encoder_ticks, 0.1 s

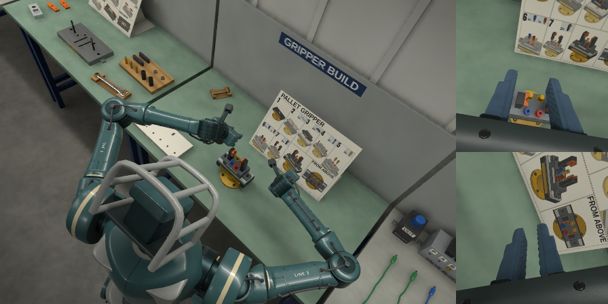R joints 94 59 -96 117 53 -68 1, 542 -244 175, 66 -2 -75, 68 -41 61, 14. L joints 107 24 -90 102 -116 71 66, 552 -2 299, 70 -23 -68, -32 -95 -1, 34. Torso joints 462. Base. Camera -185 -212 1253, 55 17 -82, 44 -89 11
3118,2714,958,3375,2651,1273,2058,14,3261,2317,1019,3210,726,2856,2801,34,462,0,0,2048

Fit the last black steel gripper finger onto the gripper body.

done
